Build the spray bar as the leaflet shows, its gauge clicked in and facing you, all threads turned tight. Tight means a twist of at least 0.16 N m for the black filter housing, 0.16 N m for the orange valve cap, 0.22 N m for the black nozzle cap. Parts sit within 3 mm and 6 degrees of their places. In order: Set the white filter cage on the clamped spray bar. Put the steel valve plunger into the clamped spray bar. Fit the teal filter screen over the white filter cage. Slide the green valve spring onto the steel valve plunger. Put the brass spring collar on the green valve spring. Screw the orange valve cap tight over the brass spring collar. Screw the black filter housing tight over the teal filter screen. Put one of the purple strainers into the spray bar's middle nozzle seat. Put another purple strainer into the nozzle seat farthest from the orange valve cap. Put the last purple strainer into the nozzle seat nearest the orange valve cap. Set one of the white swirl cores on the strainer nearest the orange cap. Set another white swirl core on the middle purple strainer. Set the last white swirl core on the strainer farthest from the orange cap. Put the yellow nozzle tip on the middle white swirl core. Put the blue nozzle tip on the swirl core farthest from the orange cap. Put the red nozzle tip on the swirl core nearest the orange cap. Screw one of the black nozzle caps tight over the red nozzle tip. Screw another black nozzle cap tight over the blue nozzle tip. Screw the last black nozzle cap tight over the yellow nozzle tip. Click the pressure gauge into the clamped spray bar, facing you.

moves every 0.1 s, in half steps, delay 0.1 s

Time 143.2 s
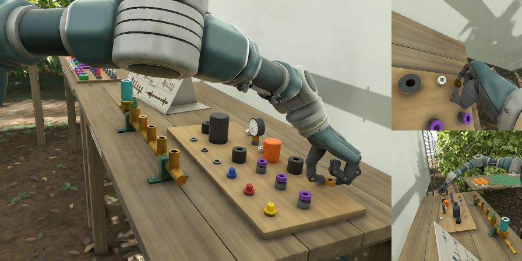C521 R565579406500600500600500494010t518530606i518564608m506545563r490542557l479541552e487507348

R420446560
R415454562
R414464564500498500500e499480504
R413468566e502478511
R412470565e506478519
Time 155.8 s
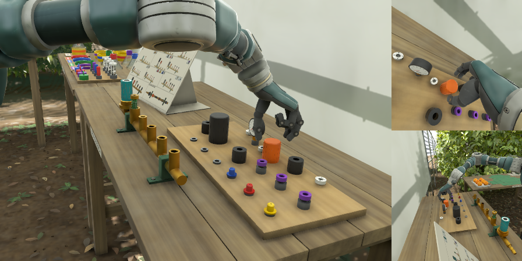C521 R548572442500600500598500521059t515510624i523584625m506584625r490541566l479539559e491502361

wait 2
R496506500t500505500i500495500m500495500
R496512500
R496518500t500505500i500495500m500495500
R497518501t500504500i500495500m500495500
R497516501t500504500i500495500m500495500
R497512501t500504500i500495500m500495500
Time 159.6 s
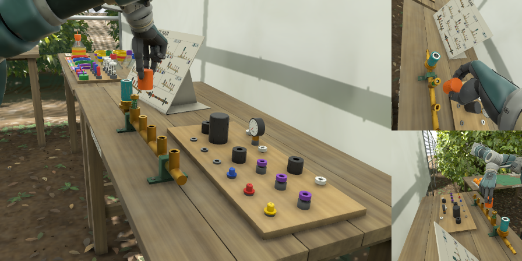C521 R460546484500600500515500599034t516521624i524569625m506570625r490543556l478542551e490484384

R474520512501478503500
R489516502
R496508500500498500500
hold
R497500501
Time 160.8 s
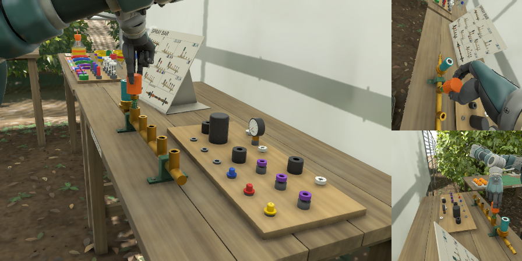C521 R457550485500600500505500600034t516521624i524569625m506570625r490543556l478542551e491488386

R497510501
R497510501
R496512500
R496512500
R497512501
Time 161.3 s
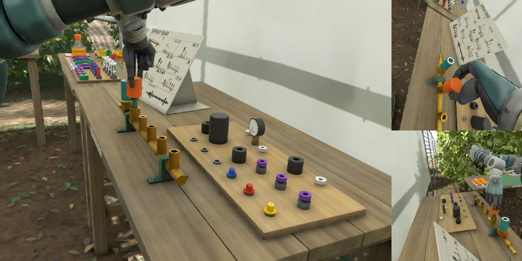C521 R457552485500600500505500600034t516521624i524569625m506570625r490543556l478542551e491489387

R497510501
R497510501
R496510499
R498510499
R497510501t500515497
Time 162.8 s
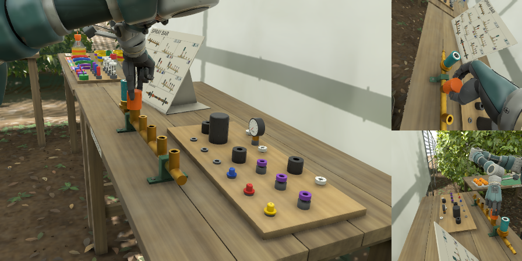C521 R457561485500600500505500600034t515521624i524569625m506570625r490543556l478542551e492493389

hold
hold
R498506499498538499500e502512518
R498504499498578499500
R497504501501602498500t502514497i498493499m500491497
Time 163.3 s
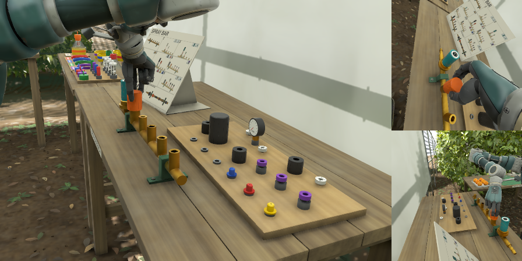C521 R457561485500600500530500595033t514522624i524570625m506571625r490543556l478542551e492494392

R500504500501612498500
R500504500499618497500
R500502500499620497500
R500502500499620497500e463500606
R501502498499620497500e451478597
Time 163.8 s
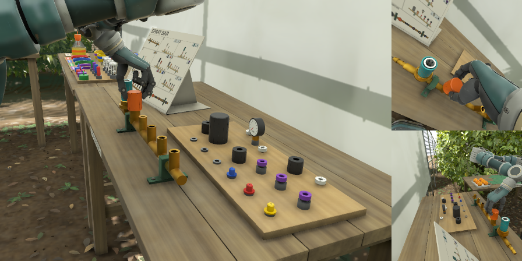C521 R457562485499600501597501525034t515521624i523569625m506570625r490543556l478542551e485493418

R501502498499618497500e439460588
R500500500499620497500m500493498e456494571
R498500499499620497500e485554552
R499502497498618499500
R499502497498618499500
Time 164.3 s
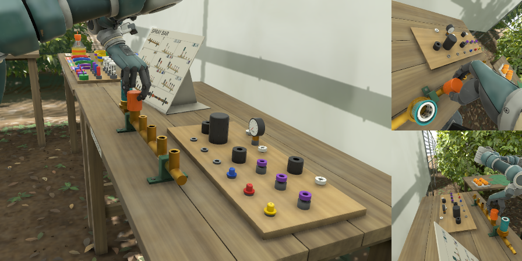C521 R457562485499600500570501428034t514521624i523569625m507570625r490543556l478542551e477496434

R499500497501618498500e494520515
R499502497501618498500t504516497
R498502499501618498500
R498502499500620500500e521520478
R497502497500620500500e525496462
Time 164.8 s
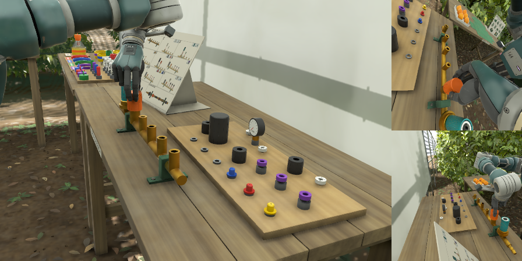C521 R457562485500600500473500404034t515521624i523569625m507570625r490543556l478542551e478501433

R497502497500620500500
R496502499500618500500
R496502499502618501500
R496502499502620501500
R496504499500620500500
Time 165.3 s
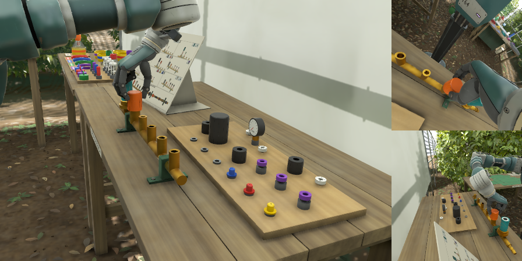C521 R457562485500600500403500475034t515521624i523569625m507570625r490543556l478542551e488499416

R496504499500620500500
R496504499500618500500
R498504499501618498500
R498502499502590501500
R496502499502546501500
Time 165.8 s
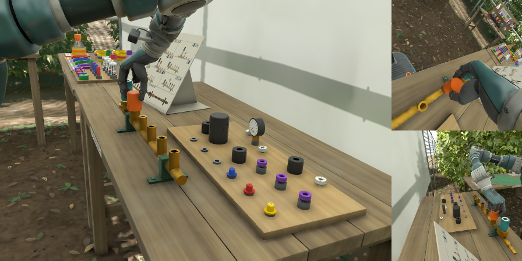C521 R457562485500600500425500567033t515521624i523570625m507571625r490543556l478542551e490488395

hold
hold
R497500501
hold
hold
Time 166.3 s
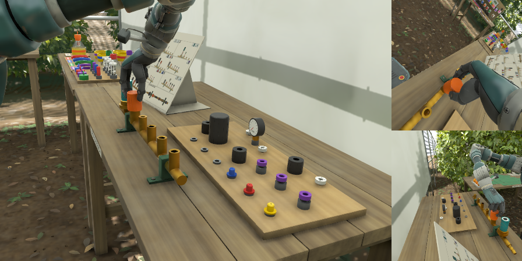C521 R457562485500600500429500571034t515521624i523570625m507570625r490543556l478542551e490487394

hold
hold
R497500501
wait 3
R496502499t502510498i500495499m500495498
R496504499500498500500t500502500i500499500m500499500
Rt500499500i500501500m500501500
R496504499500490500500t500499500i500502500m500501500
R496502499500452500500t500498500i500502500m500502500
R498502499500410500500t500498500i500503500m500502500
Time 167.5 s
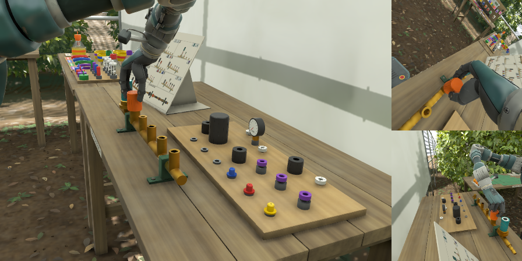C521 R456562485500600500420500560038t515519624i523572626m507573625r490543556l478542551e491491396

R499500502500388500500t500495500i500507500m500506500r500499502l500499501
R499498502500382500500t500496500m500506500r500496503l500499504
R497498501500382500500t500498500m500504500r500499505l500499503
R498498499498382499500r500499503l501499505
R498498499498382499500r500500502l501499504
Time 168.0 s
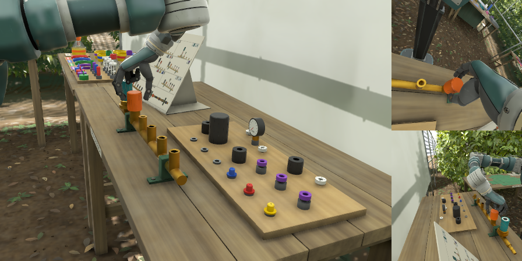C521 R457562485500600501404500473049t515515624i523579626m507579625r490541560l478540555e487502418

R499498502498384499500r500501504l501499504
R499498502498384499500r500501504l500500502e458494574
R499498502498382499500e464502557
R497498501501382498500r499499502l500500501
R499500502501382498500e477482528
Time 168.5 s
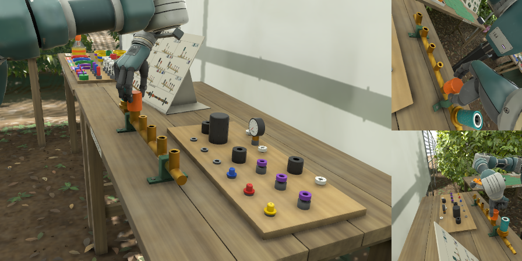C521 R457562485499600500475500403049t515515624i523579626m507579625r490541565l479539559e478502434

R500498500501384498500r500499501
R498500499498384499500
R497500501500384500500
R499498502500382500500
R498498499500384500500
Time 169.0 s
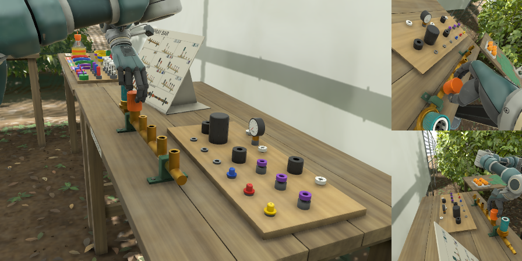C521 R457562485499600500571501430049t515515624i523579626m507579625r490540566l479539560e477495433

R498500499500384500500e521466450
R497500501499384502500
R496500500499384502500
R496500499499384502500
R496502499500384500500
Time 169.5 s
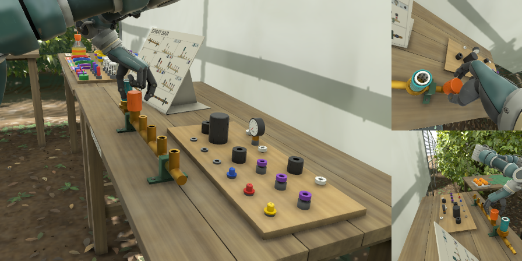C521 R457562485499600500597501526049t515515624i523579626m507579625r490540566l479539560e485489416

R496500499500384500500
R494500500501384503500
R496500500501394503500e518512406
R497502501501404503500
R499500504501426503500
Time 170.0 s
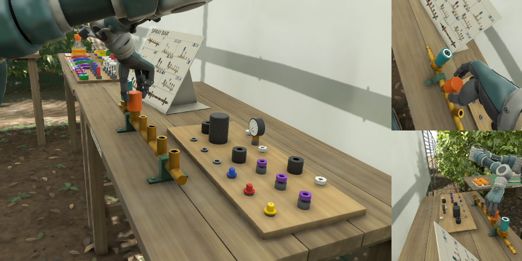C521 R456562485501600499530500595049t515515624i523579626m507579625r490540566l479539560e491491392

R499498504501462503500
hold
hold
R498500499500500500500
hold
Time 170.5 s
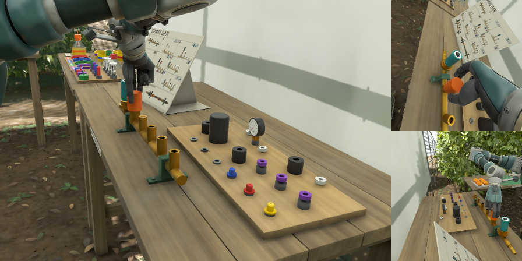C521 R456562485500600500505500600049t515515624i523579626m507579625r490540566l479539560e492492389

hold
Rt500505500i500495500m500495500
R499500502500502500500
R499500502500504500500t500505500i500495500m500495500
Rt500504500i500494500m500495500
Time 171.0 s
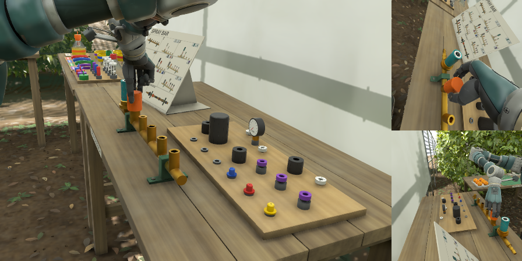C521 R457562485500600500506500600040t515519624i523575626m507575625r490540566l479539560e492492389

R496500500500502500500t500504500i500494500m500495500
R496500500500502500500t500499500i500499500m500495500
Rt500505499i500497499m500498499
R496500499498508499500t501514497i499493498m499495498r500500497l500500498
R496500499498540499500t502521495i499489497m499492497l501500497e502510518
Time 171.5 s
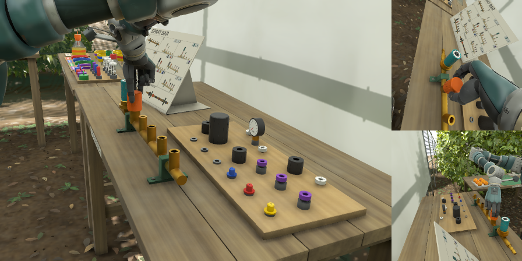C521 R457562485500600500508500600035t515521624i524571626m507571625r490540566l479539560e492492389

R498498499501576498500t502521495i499488497m499490497r500500497
R497498501501600498500t503520495i499487497m500489497r500500497l501501497
R499498502501610498500r500500497
R499498502499614497500r500500497l500500498
R499498502499618497500r500500497l500500498e462490614
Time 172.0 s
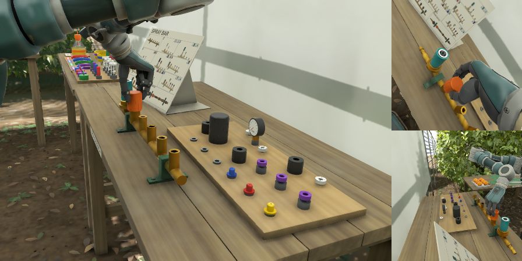C521 R457563485499600500574500568033t515523624i524571625m506570625r490540561l479540555e488492408

R499498502499618497500
R499496502499618497500t503521494r500501498l500501498e454492594
R499496502499616497500e448476581
R499496502501618498500e465514566
R499496502501618498500r499501499l500501499e491568548
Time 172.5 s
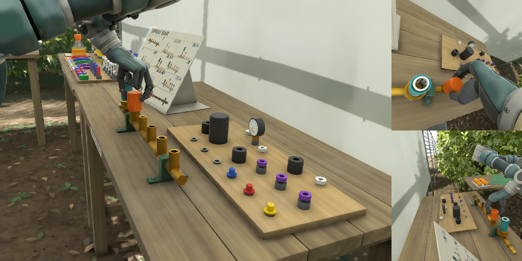C521 R457563485500600500592500461033t514522624i524570625m506570625r490541558l479541552e477491430

R500496500500618500500e495564537
R500496500500616500500e488524527
R500496500501618498500r500501499l500500499
R500496500501618498500e500514504
R500496500500618500500
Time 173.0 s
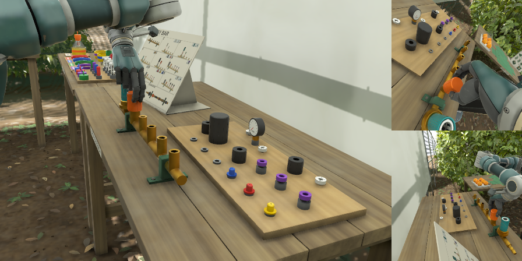C521 R457563485500600500523500403033t514522624i524570625m506570625r490542556l478542551e476500436

R500496500502618501500
R500498500502618501500
R500498500503618499500
R498498499502620501500t505521495i498488497r500501500
R498498499502620501500
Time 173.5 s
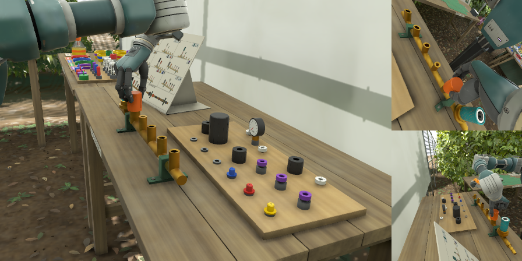C521 R457563485501600499428500430033t515522624i524570625m506570625r490542556l478542551e484504425

R498498499502618501500
R498498499503618499500e534482397
R498498499503620499500
R498498499502620501500
R498500499502618501500
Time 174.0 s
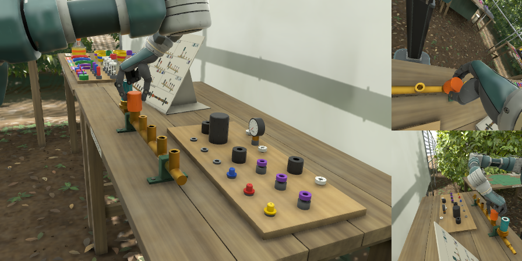C521 R457563485501600499404501527033t515522624i524570625m506570625r490543556l478542551e492498401

R498498499504590501500
R496498499504546501500
hold
hold
R496500500500500500500
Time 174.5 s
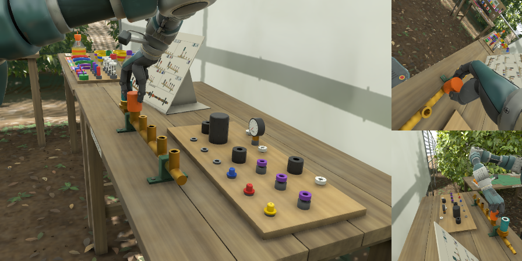C521 R457563485499600500429500571033t514522624i524570625m506570625r490543556l478542551e491492393

hold
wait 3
R496498499t503512498i499494499m500495498
R498498499503498499500t500501500i500499500m500499500
Rt500499500i500501500m500501500
R498498499501490498500t500499500i500501500m500501500
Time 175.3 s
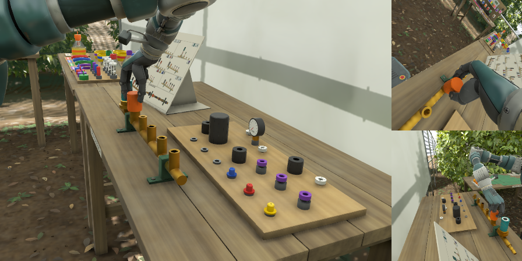C521 R457563485500600500428500570037t514520624i524572626m506572626r490543556l478541551e491492393

R498500499500452500500t500498500i500502500m500502500
R499500502500410500500t501498500i500502500m500502500
R501500503501388503500t501495500i500506500m500506500r500499502l500499501
R499498504499382502500r500498506l501498505
R497498503500382500500r500499504l500499504
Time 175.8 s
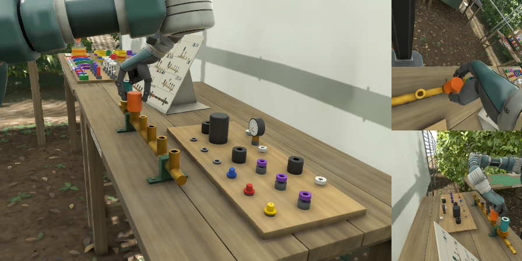C521 R457563485500600500400500504047t515516624i524577626m506578626r490542559l478540553e491503408

R495498502500382500500r500497504l500499503
R498498499500382500500r500498504l500500502
R500498500500382500500
R499500502498384499500l501500502e455486575
R497500501499384497500r500501502
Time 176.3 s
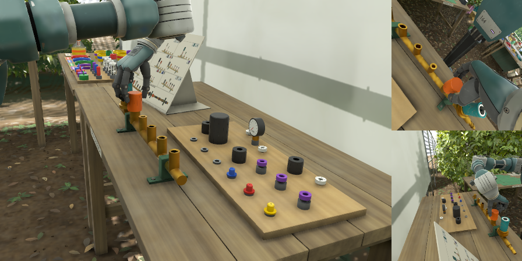C521 R457563485499600500446500416049t515515624i524578626m506579626r490539564l478540557e481504430

R497498501501382498500l500500502
R500498500500382500500l500500502
R501498498498384499500
R501500498501384498500e491466501
R498500499500384500500
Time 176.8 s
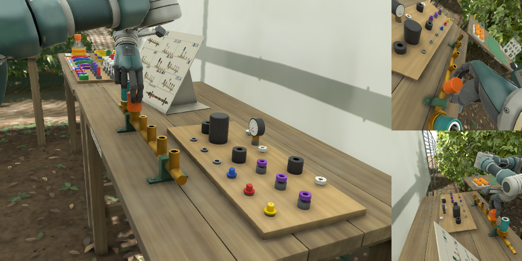C521 R457563485500600500546500411049t515515624i524578626m506579626r490540566l478539559e476498435

R498498499500384500500e512476474
R498498499500384500500e512456462
R498500499499384502500e510438450
R497500497497384501500
R497500497499384502500e539488418
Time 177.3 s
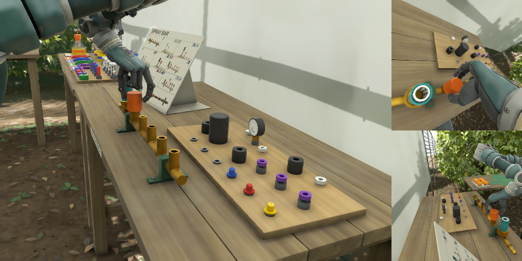C521 R457563485500600500600500495049t515515624i524578626m506579626r490540566l478539559e479486425

R498500499499384502500
R498500499502384501500
R496500499502384501500
R496500499499386502500
R497500501499396502500
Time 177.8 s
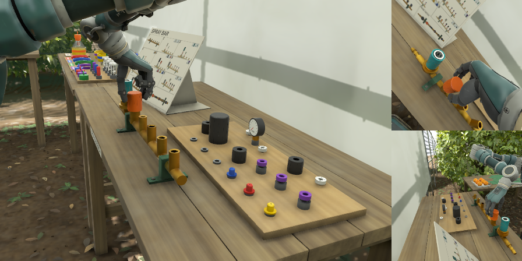C521 R457562485500600499555501584049t515515624i524578626m506579626r490540566l478539559e490489399

R499502502501406503500e511510430
R499502504501426503500
R499498504501460503500
hold
hold
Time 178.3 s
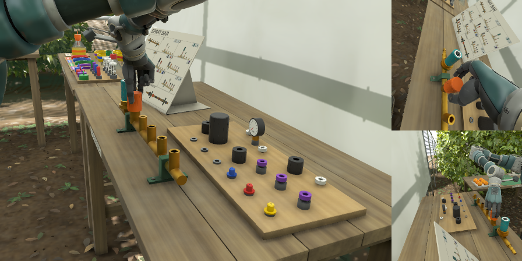C521 R457562485500600500505500600049t515515624i524578626m506579626r490540566l478539559e491490390

R500500500500500500500
hold
hold
R497500501500502500500t500505500i500495500m500495500
Ri500494500m500494500
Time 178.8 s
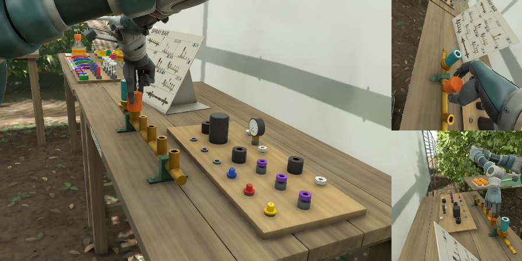C521 R457563485500600500505500600047t515516624i524577626m506578626r490540566l478539559e491490389

R497500501500502500500t500505500i500494500m500494500
R497500501500504500500t500504500i500494500m500494500
Rt500504500i500498500m500494500
R496500500500502500500t500504500m500499499
R496500499500502500500t501507499i499494499m500496498r500500499
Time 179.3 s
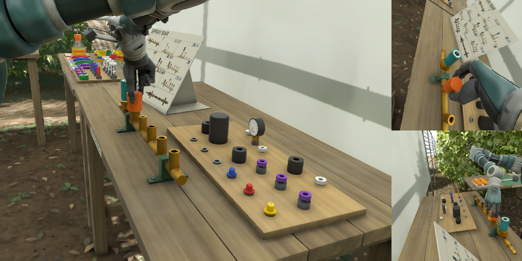C521 R457563485500600500508500600036t515521625i524572626m506572626r490540566l478539559e491490390

R496500499500508500500t501513497i499491498m500493497r500500497l501500497
R496500500498540499500t501514497i499490498m500491498e502512518
R497500501499574497500t502514496i499489497m500491497r500500497
R497500501501598498500t502515496m500490497r500500497l501500498
R497498501501610498500t503517496i498489498r500500497l500500498
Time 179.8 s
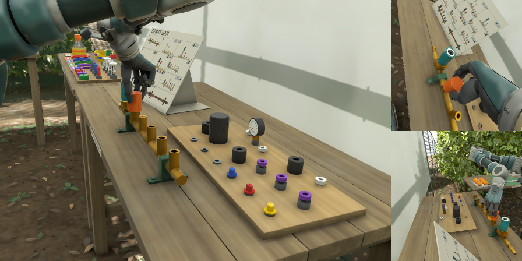C521 R457563485499600500550500587033t515522624i525570625m506571625r490540562l479539556e491491397

R497498501499616497500t502520495i498488497m500489496r500500497l500500498
R497498501499618497500m500490497r500500497l500500498e462488614
R497498501499618497500l500501498
R500496500499618497500t503520495r500501498l500501498e456502595
R500496500499618497500e452492582
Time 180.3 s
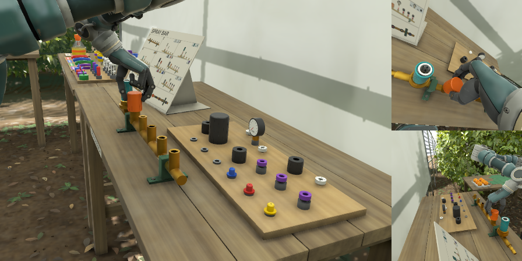C521 R457563485499600501600501502033t514522624i525570625m506570625r490540558l479540553e482490423

R499496502499618497500e469526567
R499496502499618497500t504521495r499501499l500501499e487562551
R500496500500618500500
R500496500500618500500e488526527
R500496500499618497500t505521495r500501499
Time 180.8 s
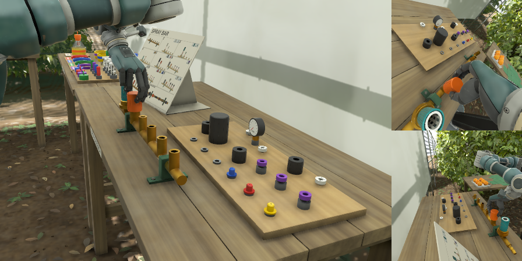C521 R457563485499600500552501414033t514522624i525570625m506570625r490542557l478542551e476499435

R499496502499618497500
R500496500500618500500
R500498500502618501500e521510472
R500498500502618501500
R500496500501618498500e533498446
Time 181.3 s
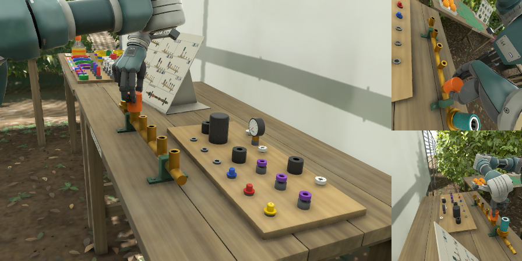C521 R457563485500600500453500412033t515523624i525570625m506570626r490542556l478542551e480502431

R500498500500618500500
R498498499502618501500
R499498497502618501500e543504401
R499498497502618501500
R498498499502620501500
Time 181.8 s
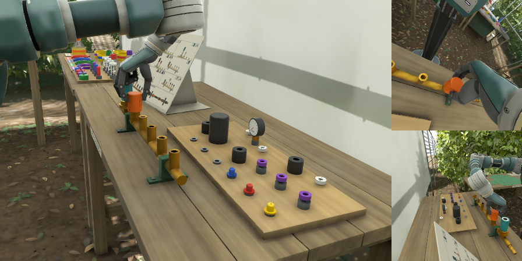C521 R457563485500600499400500496033t514522624i525570625m506570625r490542556l478542551e490502411

R498498499501620498500
R498500499501618498500
R496498499502588501500t506520494r500501499
R496498499504544501500
hold
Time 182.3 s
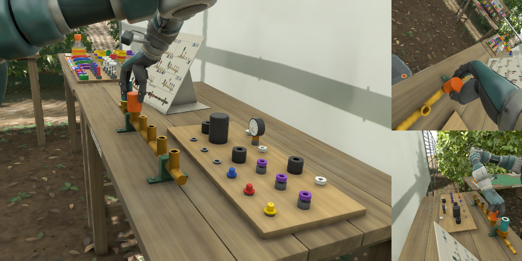C521 R457563485500600500428500570033t515523624i525570625m506570625r490543556l478542551e491492394

hold
R496500500
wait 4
R496498499t503511498i499494499m500494498
Rt500501500i500499500m500499500
R496498499500498500500t500499500i500501500m500501500
R496498499500490500500t500499500i500502500m500502500
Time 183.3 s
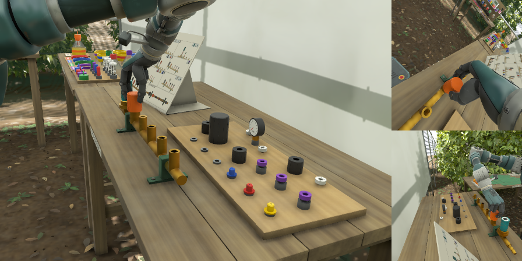C521 R457563485500600500429500570035t515521624i525571626m506571626r490543556l478542551e491492393

R498500499500452500500t501498500i500502500m500502500
R499500502500410500500t501498500i500503500m500502500
R500500504500386500500t500495500i500506500m500506499r500499502l500499502
R499498504500382500500i499505500m500506499r500498506l500499503
R496498500500382500500m500503500r500499505l501497504
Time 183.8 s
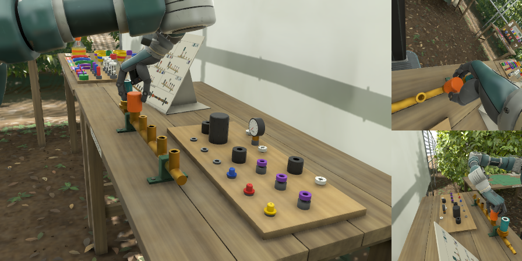C521 R457563485500600500401500514045t515517624i525576626m506577625r490542557l478541552e491503408

R496498500499382502500r500499503l501499505
R497498501498384499500r500498504
R499498502498384499500l500500503
R499498502500382500500r500499503e456484571
R497498501500382500500l500500502
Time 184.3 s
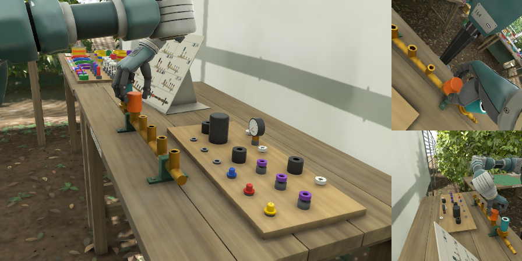C521 R457563485498600500446500416048t515515624i524578626m506579625r490539564l478539559e481504430

R498498499499384497500r500501501
R498500499499384497500r500501501
R500500500501384498500
R500498500500382500500
R498498499500384500500
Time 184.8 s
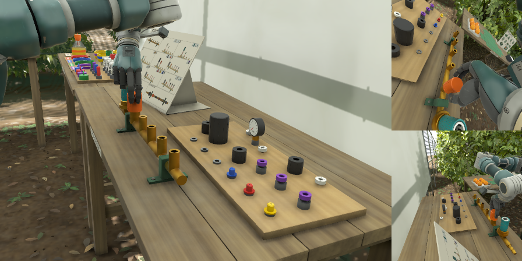C521 R457563485500600500536500407048t515515624i524578626m506579625r490540566l478539560e476499436

R498500499500384500500
R498500499500384500500e510448463
R499500497499384502500e511434448
R497498497499384502500
R497500497499384502500e538490420
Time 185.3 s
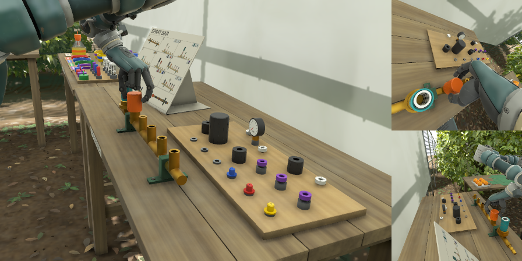C521 R457563485499600500599501485048t515515624i524578626m506579625r490540566l478539560e479487425

R498500499500384500500
R498502499500384500500
R496500499499384502500
R496500499499386502500
R497500501501396503500
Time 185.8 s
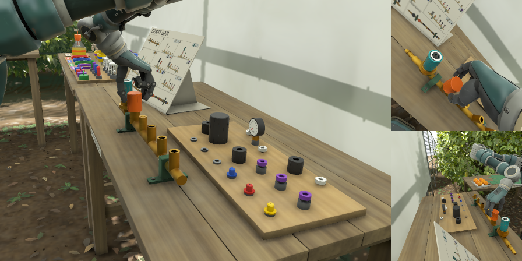C521 R457563485500600499563501578048t515515624i524578626m506579625r490540566l478539560e490489400

R499502502501406503500e512512428
R499500504501426503500
R500498504501460503500
hold
R497500501500498500500
